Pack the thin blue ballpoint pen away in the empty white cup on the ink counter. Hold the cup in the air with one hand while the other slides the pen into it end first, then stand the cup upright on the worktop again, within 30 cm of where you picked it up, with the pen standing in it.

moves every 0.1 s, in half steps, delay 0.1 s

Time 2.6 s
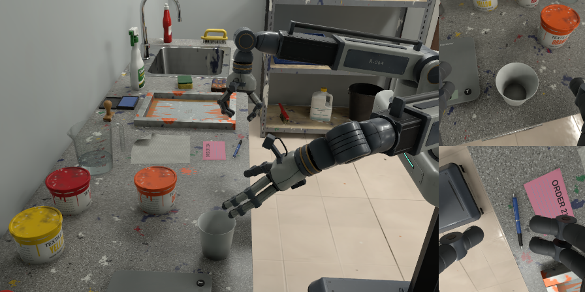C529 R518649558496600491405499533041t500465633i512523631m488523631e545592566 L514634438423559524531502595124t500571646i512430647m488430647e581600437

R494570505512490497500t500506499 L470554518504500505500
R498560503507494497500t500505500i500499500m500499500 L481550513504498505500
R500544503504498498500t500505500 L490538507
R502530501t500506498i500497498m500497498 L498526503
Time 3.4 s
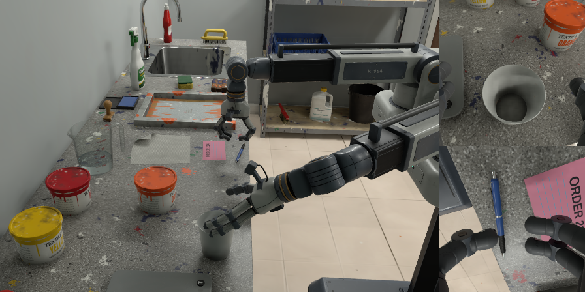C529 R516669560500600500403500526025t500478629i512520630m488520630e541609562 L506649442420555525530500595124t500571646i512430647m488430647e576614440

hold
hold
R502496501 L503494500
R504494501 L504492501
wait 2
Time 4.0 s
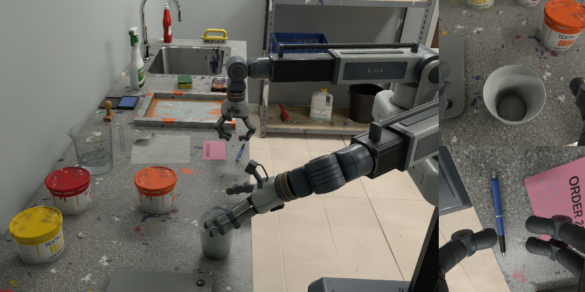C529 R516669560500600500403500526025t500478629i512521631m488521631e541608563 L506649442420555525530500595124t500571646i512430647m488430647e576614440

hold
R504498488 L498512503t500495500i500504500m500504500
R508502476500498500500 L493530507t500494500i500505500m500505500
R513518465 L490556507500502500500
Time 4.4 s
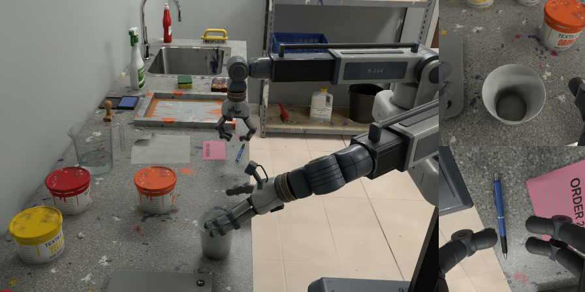C529 R517669558500600500403500526025t500478629i512521631m488521631e542608562 L506651442420555525530500595119t500568646i512432647m488432647e576615440

R514536461500498500500 L491574509t500497500i500504500m500504500
R510544473499498502500 L493574507i500504500m500504500
R505544489 L496562505t500498500i500504500m500504500
R503536500 L500546503t500498500i500504500m500504500
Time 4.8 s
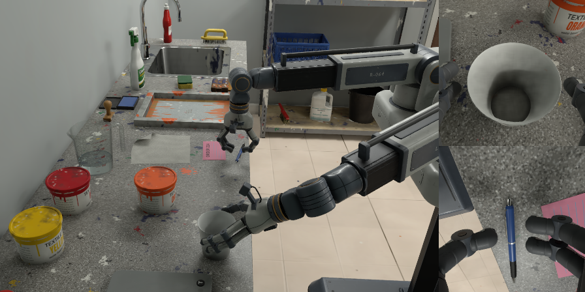C529 R518676552500600500403500524025t500478629i512521631m488521631e544614556 L504665444420555526531500595109t500564646i512438647m488438647e574626440

R502526501500500500500 L502530501t500497500i500504500m500504500
R502512501 L504514501t500497500i500504500m500504500
Lt500497500i500504500m500504500
Lt500497500i500504500m500504500
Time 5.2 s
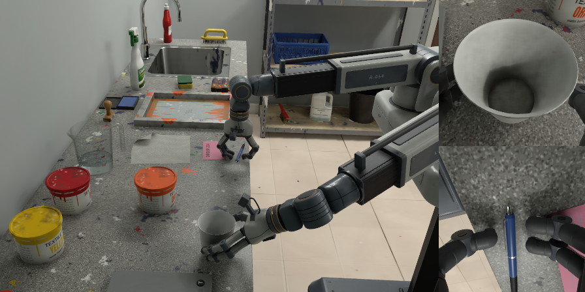C529 R518682552500600500403500524025t500478629i512521631m488521631e544619556 L504671444420555526531500595101t500561646i512442647m488442647e573632440

Lt500497500i500505500m500505500
Lt500497500i500505500m500505500
Lt500497500i500505500m500505500
Lt500496500i500505500m500505500
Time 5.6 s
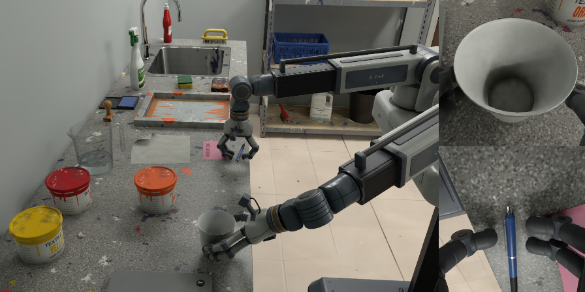C529 R518681552500600500403500524025t500478629i512521631m488521631e544619556 L504671444420555526531500595092t500557646i512448647m488448647e573632440

Lt500496500i500505500m500505500
Lt500496500i500505500m500505500
Lt500496500i500505500m500505500
Lt500496500i500505500m500505500
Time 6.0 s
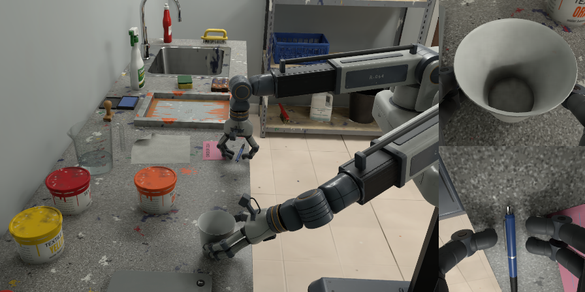C529 R518681552500600500403500524025t500478629i512521631m488521631e544619556 L504671444420555526531500595083t500553646i512453647m488453647e573632440

Lt500496500i500505500m500505500
Lt500496500i500505500m500505500
R502498501 Lt500496500i500505500m500505500
R502502501 Lt500501500i500499500m500505500
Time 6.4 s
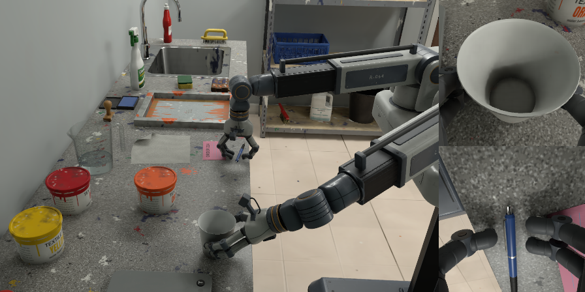C529 R518681552500600500403500524025t500478629i512521631m488521631e544619556 L504671444420555526531500595073t500549646i512458647m488459647e573632440

R502508501 Lt500499500i500501500m500501500
R502510501 Lt500494500i500503500m500502500
R502510501 Lt500490499i500506499m500504499
R502508501 Lm500505499
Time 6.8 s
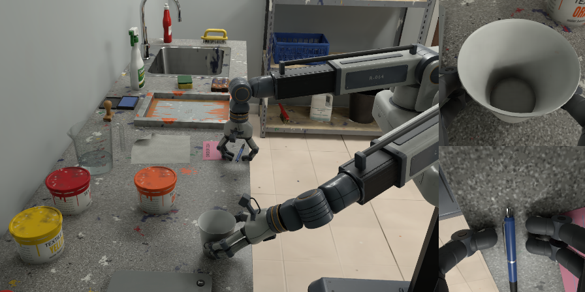C529 R518683552500600500403500524025t500478629i512520630m488520631e544620556 L504671444420555526531500595072t500548646i512458647m488460647e573632440

R502496501 Li500507499m500507499
R503496500i500501501
Li500507500
hold
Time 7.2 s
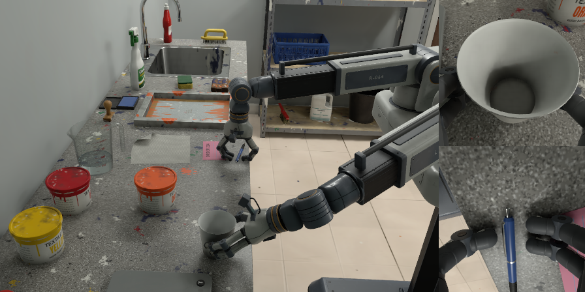C529 R518683552500600500403500524026t500478629i512521631m488521631e544620556 L504671444420555526531500595070t500547645i512459646m488461646e573632440

hold
R502498501
Rt500505500i500495500m500495500
hold
Rt500505500i500495500m500495500
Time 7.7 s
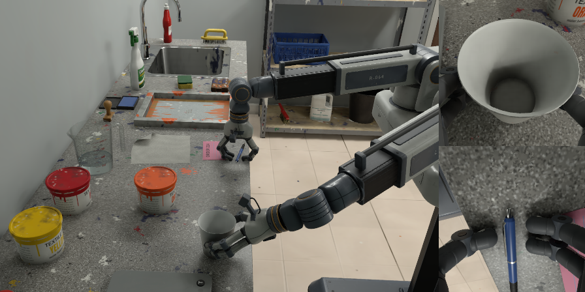C529 R518683552500600500403500524024t500479629i512520631m488520631e544620556 L504671444420555526531500595070t500547645i512459647m488461646e573632440

Rt500503500i500495500m500495500
Rt500502500i500495500m500495500
Rt500503500i500495500m500495500
Rt500503500i500495500m500495500
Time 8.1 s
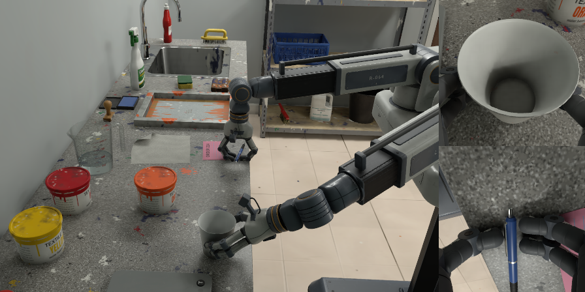C529 R518683552500600500403500524013t500484629i512514631m488513631e544620556 L504671444420555526531500595070t500547645i512459647m488461646e573632440

Rt500501500i500495500m500495500
Rt500500499i500499499m500499499
R502500501t500503498i500499498m500499498
Rt500504497i500499498m500499498
R502500501t500505498i500497499m500497499
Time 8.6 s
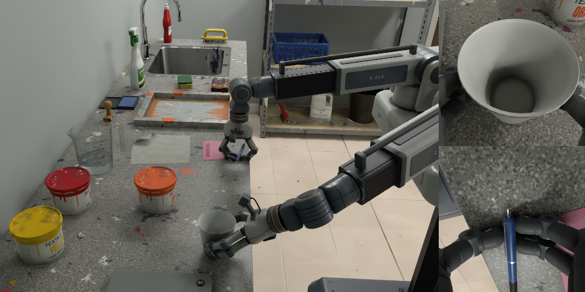C529 R518683552500600500403500524009t500484629i512511630m488510630e544620556 L504671444420555526531500595070t500547645i512459647m488461646e573632440

hold
Rt500503499
hold
R502502501
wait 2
R503492500 L500480503
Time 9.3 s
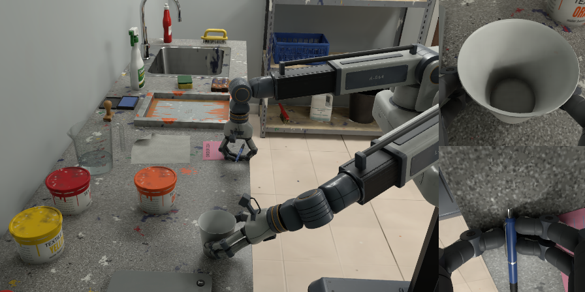C529 R518683552500600500403500524008t500486629i512510630m488510630e544620556 L504671444420555526531500595070t500547645i512459647m488461646e573632440

R503480500 L499462509500502500500
R501458498497500500500 L495446521500510497500
R498438496494502501500 L492442531502520494500
R494416491485506504500 L489448536501528491500
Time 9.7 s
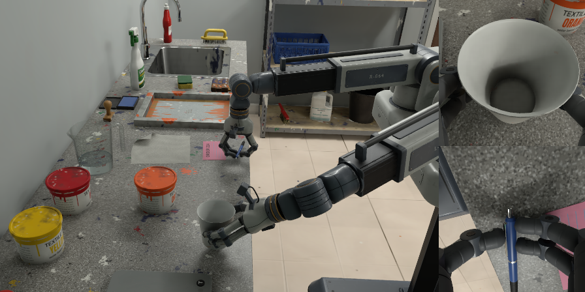C529 R518680552500600499403500524008t500486629i512511631m488510631e544617556 L503665446422555528534500594070t500547645i512459647m488461646e572627441

R489402485474512506500 L486460539501534491500
R485398477464514506500 L484470543501536491500
R479402470460514508500 L486474544501536491500
R475406462460516508500 L486478544503536490500
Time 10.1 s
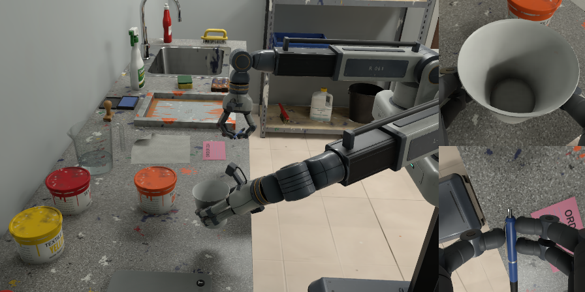C529 R515659547495598479405502532008t500486629i512511631m488510631e544603561 L500656455436560547556496583070t500547645i512459647m488461646e563618439

R473410456460516508500 L484480546503536490500
R469418451460516508500 L483482547503536490500
R467422447459516510500 L485484548501536488500
R463428442459516510500 L483486547500536490500
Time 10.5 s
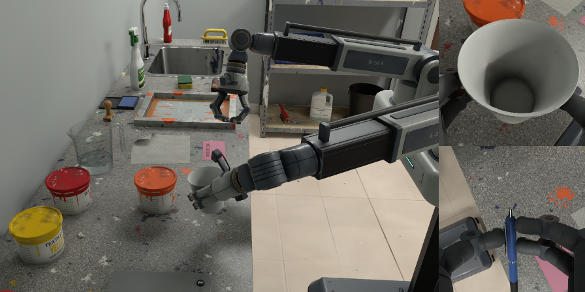C529 R509641537485587454409507541008t500486629i512511631m488510631e543592566 L497653465455564562575489566070t500547645i512459647m488461646e549613438

R461432438459516510500 L484488546501534491500
R457438432460514508500 L490492535503526492500
R457442430460514508500 L492494524502518494500
R457448427459516510500 L498494513
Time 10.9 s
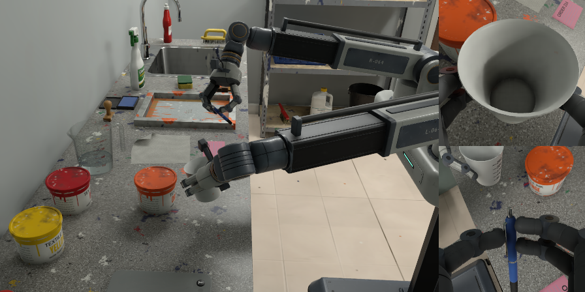C529 R499627523475570433413515548008t500486629i512511631m488510631e541588566 L494652473473566570586484548070t500547645i512459647m488461646e535611440

R456454424459516510500
R456458421459516510500
R452462419459516510500
R452468416459516510500
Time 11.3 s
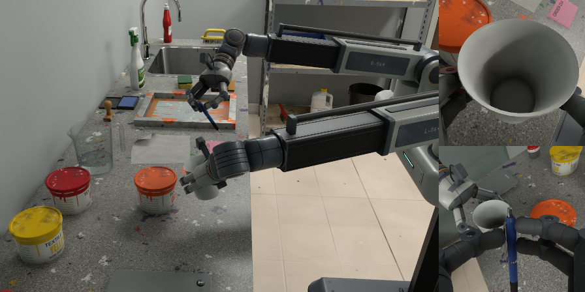C529 R489617506463546419418524552008t500486629i512511631m488510631e537592560 L494651475475566571587483546070t500547645i512459647m488461646e532611441

R451474418460516508500
R450482415463516508500
R452490416467514508500
R463500432478510506500
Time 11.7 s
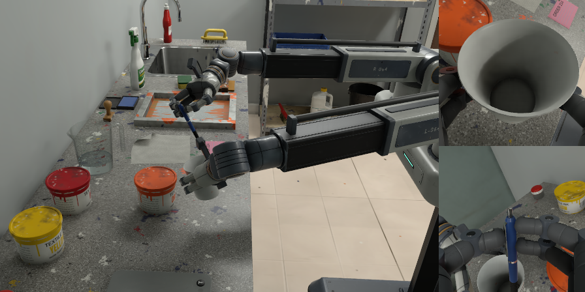C529 R478612489452521415422535552008t500486629i512511631m488510631e533600548 L494651474475566571587483546070t500547645i512459647m488461646e532611441

R475504452486506505500
R489502475
Rt500503500i500497498m500496498
hold
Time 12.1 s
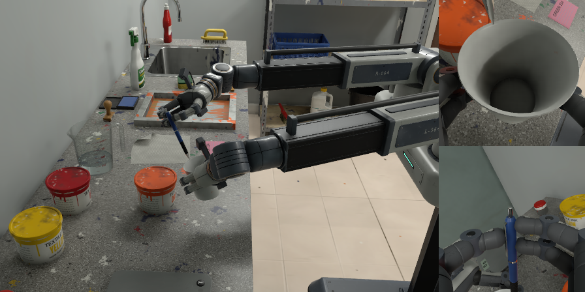C529 R473612480449512415423537552008t500485629i512511631m488510631e529606538 L494651474475566571587483546070t500547645i512459647m488461646e532611441

hold
hold
hold
R506512499
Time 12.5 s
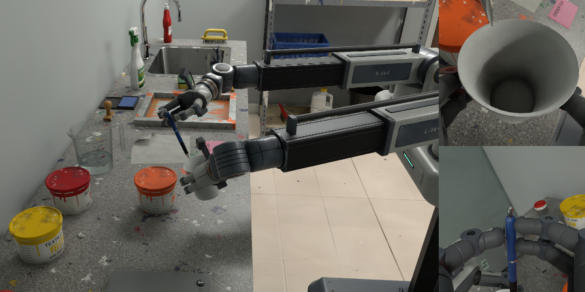C529 R473612480449512415423537552008t500485630i512510630m488510631e529606538 L494651474475566571587483546070t500547645i512459647m488461646e532611440

R510528497
R519548494
R526560494498498499500
R531566495
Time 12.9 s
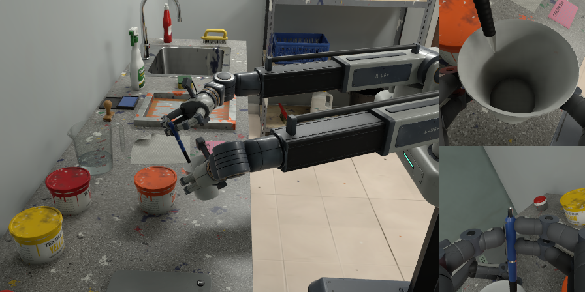C529 R475620479449512415423537552008t500485630i512510630m488510631e530611538 L494651474475566571587483546070t500547645i512459647m488461646e532611440

R531564495
R525554496
R520540497t500504497m500497498
R516528499
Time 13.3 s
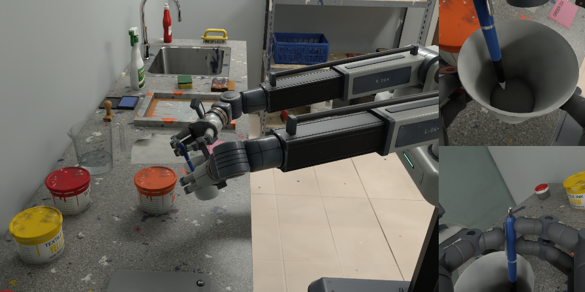C529 R480633477449512415423538551008t500485630i512510630m488510631e535622537 L494651474475566571587483546070t500547645i512459647m488461646e532611440

R513518499
hold
hold
L502496501
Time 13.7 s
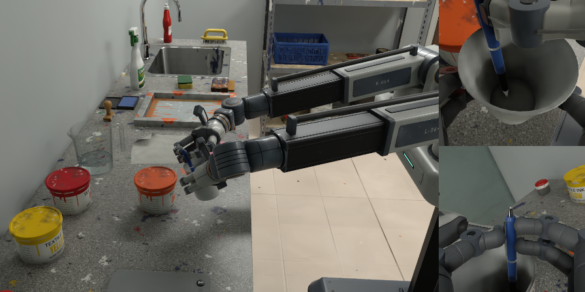C529 R482637477449512415423538551007t500486629i512510630m488510630e537626537 L494651474475566571587483546070t500547645i512459647m488461646e532611440

hold
Rt500502499i500498500m500498499
Rt500501500i500499500m500499500
R503498502t500499500i500501500m500501500
R505498504t500498500i500502500m500502500
Rt500497499i500504499m500504499
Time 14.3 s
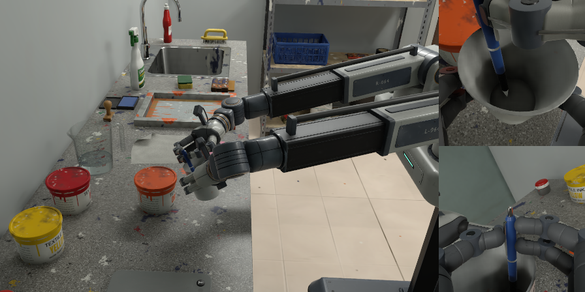C529 R482637477449512415423538551009t500485630i512511631m488510631e537626537 L494651474475566571587483546070t500547645i512459647m488461646e532611441

R505494506t500493500i500508500m500509500
R506494509t500486501i500516500m500516500
R510488517t500487500i500515500m500516500
R515482528502502501500i500511500m500511500
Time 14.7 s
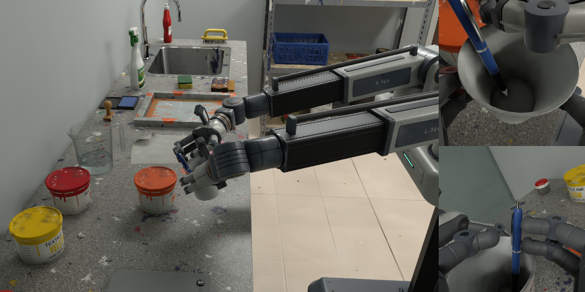C529 R482637478449512415423538551025t500477630i512519631m488519631e538626537 L494651474475566571587483546070t500547645i512459647m488461646e532611440

R521474542510504503500 L506498495500496503500
R525472550520506502500t500499500 L509500484499488504500
R530470551528506503500 L514504473498480506500
R533470551534508505500 L516506464499474509500
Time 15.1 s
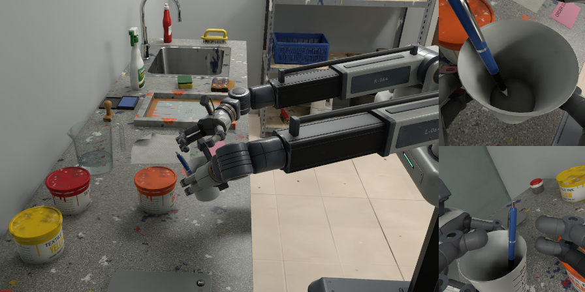C529 R486633486447517417424533556044t500469629i512530630m488530631e543620543 L495652473472566570586484549070t500547645i512459647m488461646e535611440

R534472549535510506500 L518510458499468509500
R535474547535510506500 L519510457497466510500
R534476545535508503500 L520512458497466510500
R533478543532508503500 L519512460499466512500
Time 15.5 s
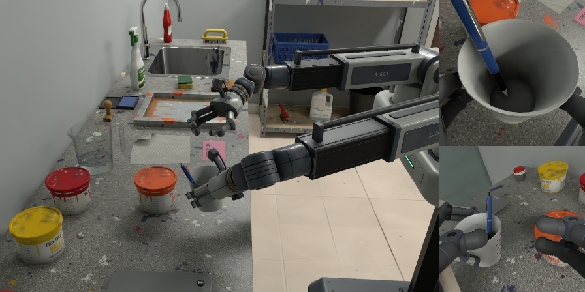C529 R492628496441535427427516566044t500469630i512530630m488530631e553607547 L497654464454564561574490566070t500547645i512459647m488461646e548614438

R527482534526508504500 L518516458500464510500
R520488524518506503500 L516518460497464510500
R510494510509502501500 L517520463497466510500
R505496504 L517522463497466510500
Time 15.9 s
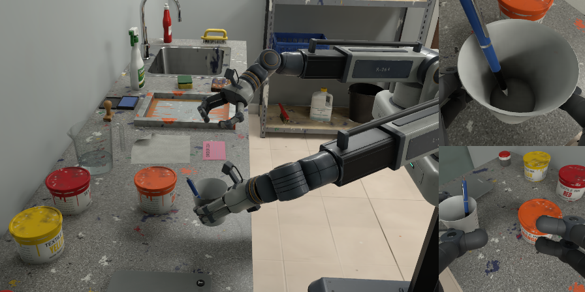C529 R498625503437546438430501572044t500469630i512530630m488530631e561599548 L500658455435560547556495583070t500547645i512459647m488461646e561619439

L515526462499466509500
L516534464499470509500
L514540471498480506500
L511540478
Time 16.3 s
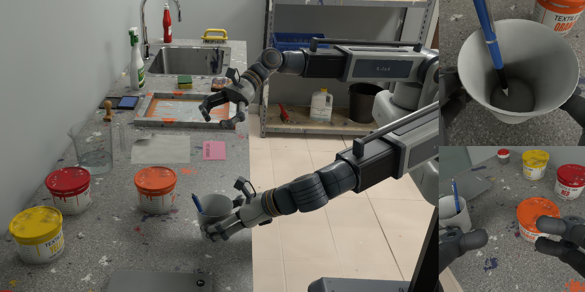C529 R498625504437547438430500572044t500469630i512530630m488530631e561599548 L503664447422556530535499594070t500547645i512459647m488461646e571626441

L505532486499496502500
L504520495500498500500
L503508500
hold
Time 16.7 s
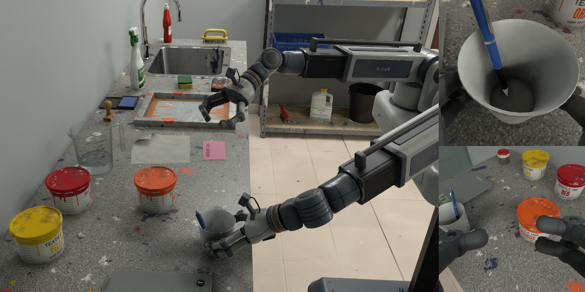C529 R498625504437547438430500572044t500469630i512530630m488530631e561599548 L504671444420555526531500595070t500547645i512459647m488461646e573632440

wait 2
L502500501t500496500i500503500m500503500
Lt500501500i500501500m500501500
Lt500502500i500498500m500498500
L503498502t500503500i500497500m500497500
Lt500503500i500496500m500496500
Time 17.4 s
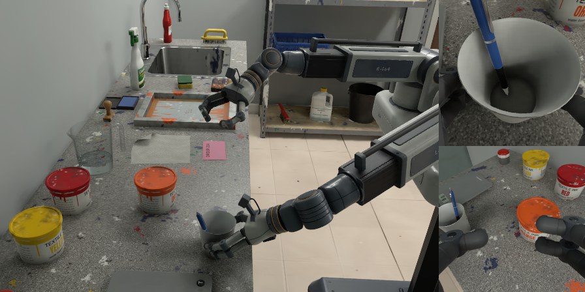C529 R498625504437547438430500572044t500469630i512530630m488530631e561599548 L504672443420555526531500595072t500549645i512459647m488460646e573632440

L504492501t500507500i500491500m500489500
L510478497t500514500i500483500m500481500
L515460496t500520500i500477500m500479500
L525434493t500516501i500481500m500477500
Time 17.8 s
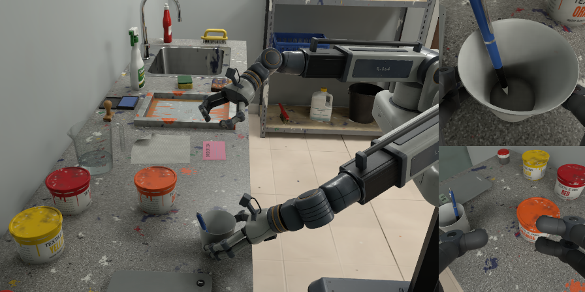C529 R498625504437547438430500572044t500469630i512530630m488530631e561599548 L505670443420555526531500595091t500557645i512449647m488449647e574631440

L535414489i500487500
L545402486t500506500i500493500
L549400486t500503500
L552402486i500499500
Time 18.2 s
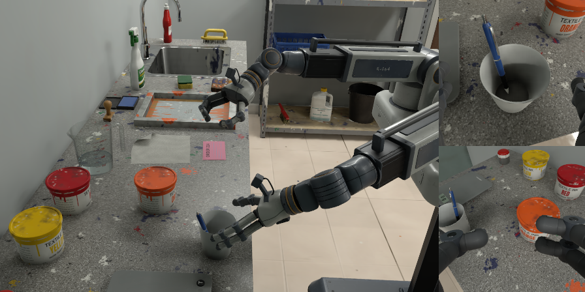C529 R498625504437547438430500572044t500469630i512530630m488530631e561599548 L511654441420555526531500595126t500574646i512427647m488426647e580618439

L551410485
L541430488
L530452492
L515476496
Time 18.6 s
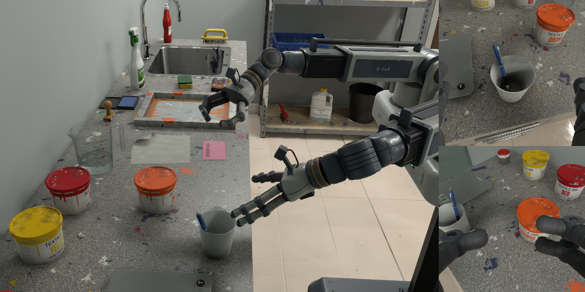C529 R498625504437547438430500572044t500469630i512530630m488530631e561599548 L521637438421555526531500595126t500576646i512426647m488426647e589604437

L506490499
hold
hold
hold
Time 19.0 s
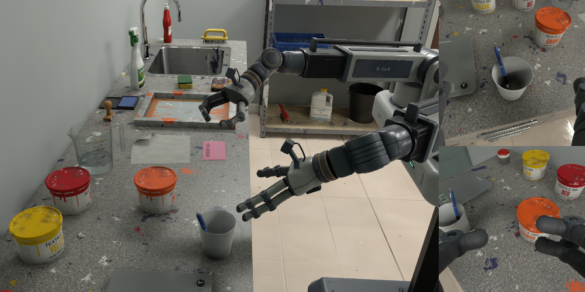C529 R498625504437547438430500572044t500469630i512530630m488530631e561599548 L523634437421555526531500595126t500576646i512426647m488426647e591602437

hold
hold
hold
hold
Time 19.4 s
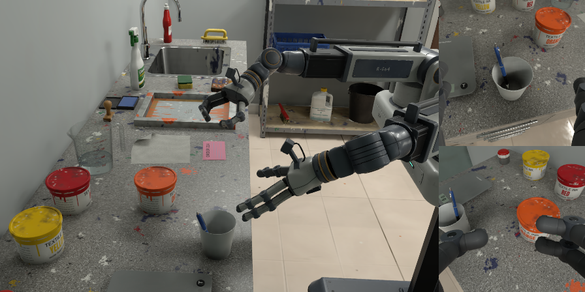C529 R498625504437547438430500572044t500469630i512530630m488530631e561599548 L523634437420555526531500595126t500576646i512426647m488426647e591602437

hold
